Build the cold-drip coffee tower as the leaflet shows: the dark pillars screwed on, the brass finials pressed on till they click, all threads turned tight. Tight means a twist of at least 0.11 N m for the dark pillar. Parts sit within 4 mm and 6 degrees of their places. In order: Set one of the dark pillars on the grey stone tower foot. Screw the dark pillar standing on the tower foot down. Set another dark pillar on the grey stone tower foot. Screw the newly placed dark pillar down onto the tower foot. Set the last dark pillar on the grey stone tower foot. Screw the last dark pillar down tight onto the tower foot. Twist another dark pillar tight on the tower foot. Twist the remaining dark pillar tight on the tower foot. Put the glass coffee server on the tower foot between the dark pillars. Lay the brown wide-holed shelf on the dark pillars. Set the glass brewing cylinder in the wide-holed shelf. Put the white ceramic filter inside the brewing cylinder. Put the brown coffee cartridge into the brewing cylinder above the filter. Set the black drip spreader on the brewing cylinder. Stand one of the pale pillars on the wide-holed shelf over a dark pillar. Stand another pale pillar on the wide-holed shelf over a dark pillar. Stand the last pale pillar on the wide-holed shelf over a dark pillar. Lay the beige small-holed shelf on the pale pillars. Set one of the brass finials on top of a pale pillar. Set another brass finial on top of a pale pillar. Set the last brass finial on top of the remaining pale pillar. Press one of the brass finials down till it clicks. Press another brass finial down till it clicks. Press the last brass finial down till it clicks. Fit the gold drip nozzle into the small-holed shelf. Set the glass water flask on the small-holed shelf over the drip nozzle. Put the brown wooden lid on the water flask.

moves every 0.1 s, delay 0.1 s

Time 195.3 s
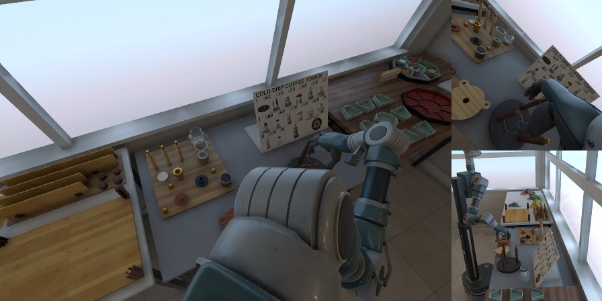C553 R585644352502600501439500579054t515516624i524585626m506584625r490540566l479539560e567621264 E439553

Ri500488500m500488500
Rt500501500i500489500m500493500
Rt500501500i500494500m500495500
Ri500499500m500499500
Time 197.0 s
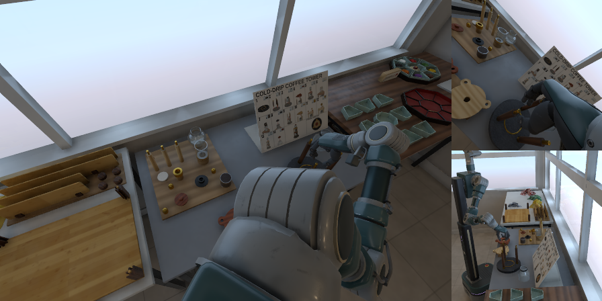C553 R585645352501600501439500579029t515525624i524568626m506569625r490540566l479539560e567621264 E439553

R499529500
R499527500
R498519500
R498509499
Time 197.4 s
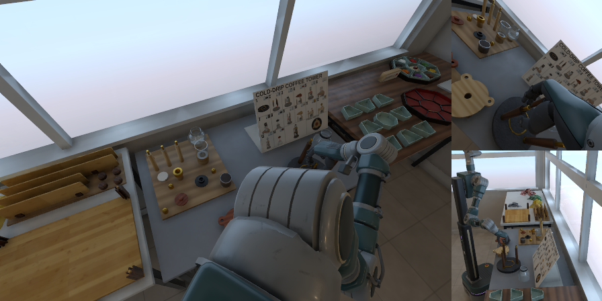C553 R585657352501600500439501579029t515525624i524568626m506569625r490540566l479539560e564623263 E439553

hold
hold
hold
Rt500505500i500494500m500495500
Rt500510500m500489500
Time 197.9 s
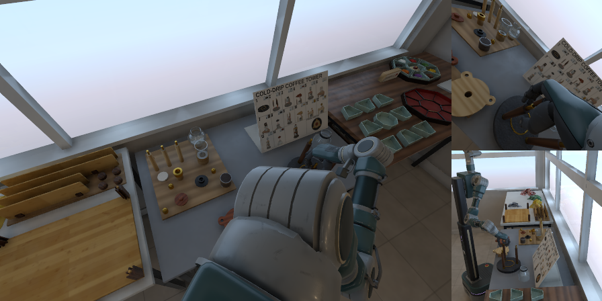C553 R585659352501600501439500579029t515525624i524568626m506569625r490540566l479539560e564623263 E439553

Rt500510500i500494500
Rt500503500i500494500m500495500
R499500500t500503499i500497499m500497499r500500499
Rt502516494i499492497m499492496r500500497l500501498
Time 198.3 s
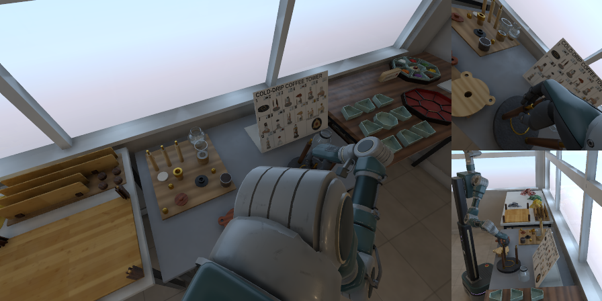C553 R585658352501600501439500579015t515531625i524561626m506561626r490540566l479539560e564623263 E439553

Rt503528488i497487494m499486492l501500497
Rt502523491i498489496m499489494r500500497l501501497
Rt502521492m500489495r500500497l501501497
Rr500500497
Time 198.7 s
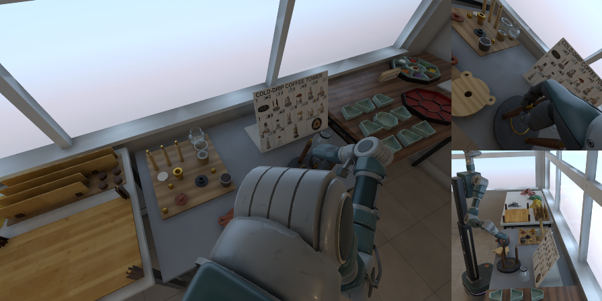C553 R585659352501600500438501579011t515533623i523559625m506560625r490540563l479539557e564623263 E439553

Rr500500497l500500498
Rr500500497l500500498
hold
Rr500501497l500501498
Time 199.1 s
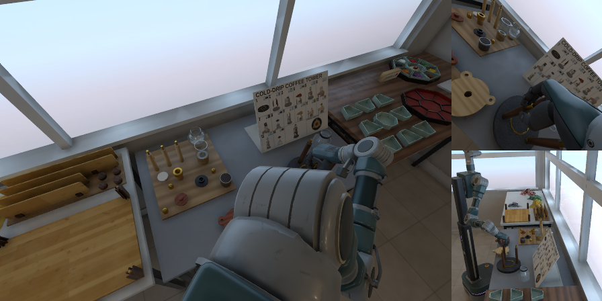C553 R585659352501600501439500579011t516533624i524559625m506560625r490540559l479540554e564623263 E439553

hold
hold
R498499499500507500500r499501499l500501498
R498499499500515500500
R498499499500519500500
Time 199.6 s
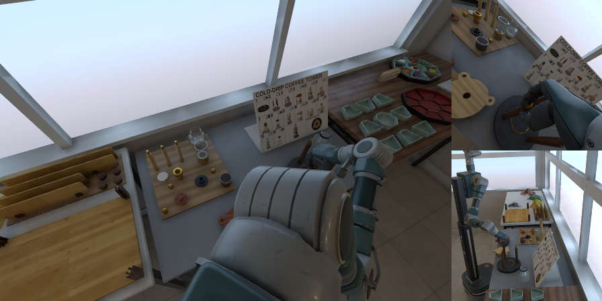C553 R584659352501600501447500585011t514533624i524559625m506560625r490542557l478541551e561624262 E439553

R498499499500519500500i498491497r500501499
R498499500500518500500t505523491i498490496m499487494
R499499500500517499500t507526489i498490496m499485493r500501499
R499499500500516499500t509529487i497488495m499483491
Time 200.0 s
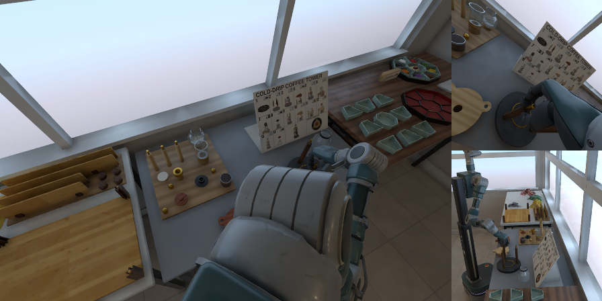C553 R584659352501600500468500595011t511534623i524557624m507561625r490542556l478542551e557627259 E439553

R499499499500515500500t510530486m499482491e485507501
R498499500500511500500t511530486
R498499500500506499500t513530486
R499499499499504499500
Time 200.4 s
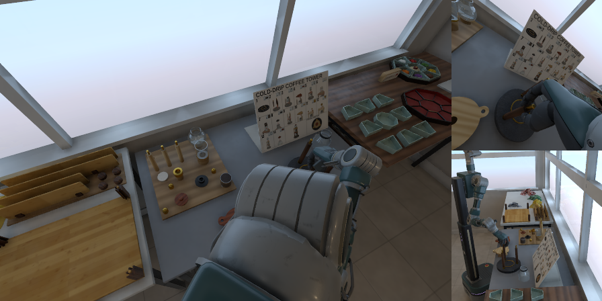C553 R585659352501600501486500599010t509534623i524557624m510561625r490543556l478542551e551630258 E439553

R499500499499504500500
R498500499500504500500t514530486m495481490
R498500499500504500500t515529487
R498500499500504500500
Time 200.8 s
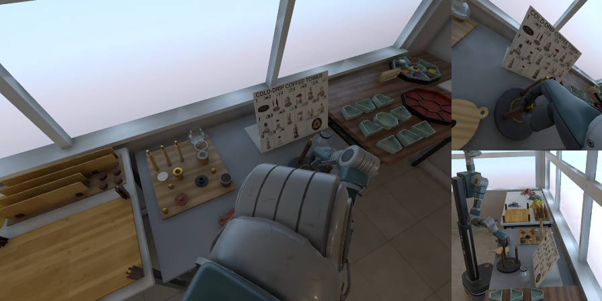C553 R584659352501600500492500600010t510534623i523558624m505560625r490543556l478542551e549630258 E439553

R499500500500500500500t516530486i497487495m500483492
Rm501485493
hold
hold
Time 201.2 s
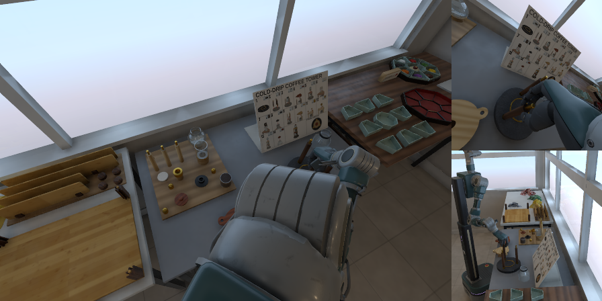C553 R585659352501600500491500600010t511534623i523559625m504559625r490543556l478542551e549630258 E439553

Rt515530486i497485494m501486493
hold
hold
Rt516531486
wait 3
R499499500500500500500t516529486
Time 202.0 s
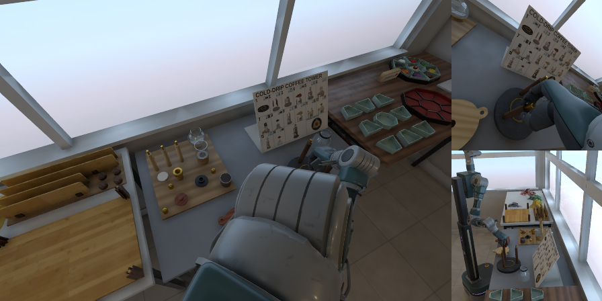C553 R585659352501600500491500600010t512534623i523559625m505559625r490543556l478542551e549630259 E439553

hold
hold
hold
R499499500500500500500
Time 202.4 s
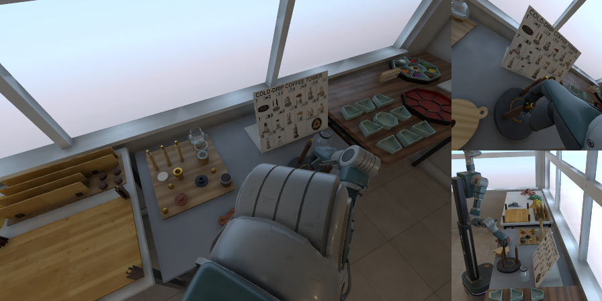C553 R585659352501600500491500600010t513534623i523559625m505559625r490543556l478542551e550630259 E439553

hold
hold
hold
Rt514527488i498485494m500488494
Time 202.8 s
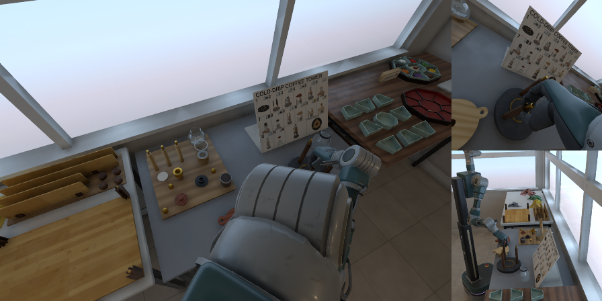C553 R585659352501600500490500600010t514534623i523560625m505558625r490543556l478542551e550630259 E439553

Rt507513496i499493498m500495498
Rt499500500i499500500m500501500
Rt499499500i499501500
R498500499t500498500i499502500m500503500
R498500499t501499500i500502500m500503500
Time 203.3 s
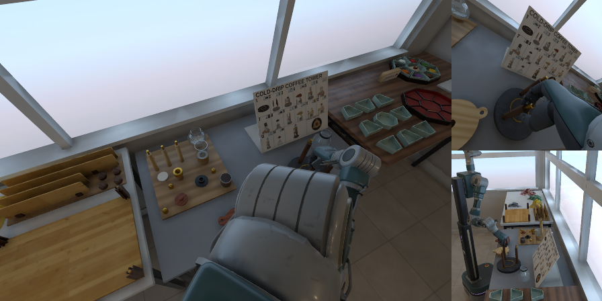C553 R585658352501600500490500600014t512531624i524561626m505560625r490543556l478542551e550630259 E439553

Rt501497500i500504500m500504500
Rt502493500i500507500m501508500r500500503l500499504
Rm501506500r500499504l500499503
Rr500498507l501498506
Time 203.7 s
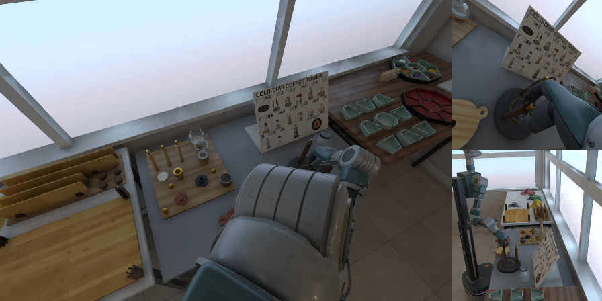C553 R585659352501600500491500600024t514527624i524567626m505566625r490542557l478541552e550630258 E439553

Rt500499501i500501500m501501501r500499504l500499503
R499494499500501499500r500500504
R498487499t500501500r500500502l500500502
R498476499r500500502
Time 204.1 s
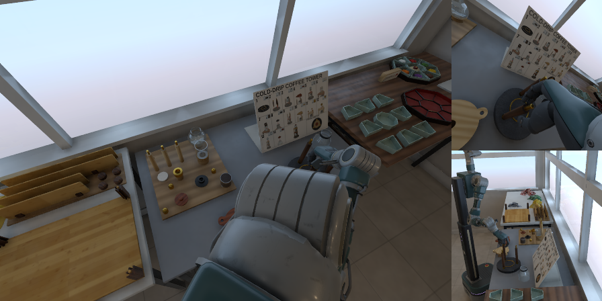C553 R585656352502600500492500600029t515525625i524569626m506569626r490541563l478540557e550630258 E439553

R499465500r500500502
R510464505r500500502l501500502
R524470512
R537479517500499500500r500499501e530485528
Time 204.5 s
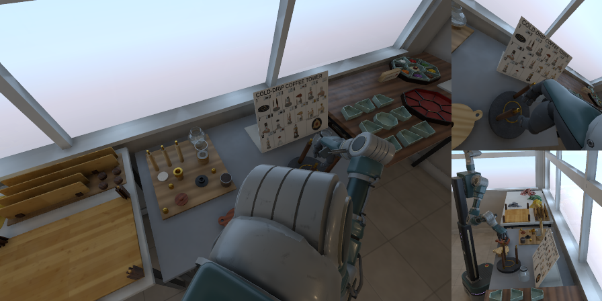C553 R588644353502600500492500600028t515525624i524569626m506568626r490541565l478539559e555628261 E439553

R542487519
R542496519500499500500
R538502517
R527507512
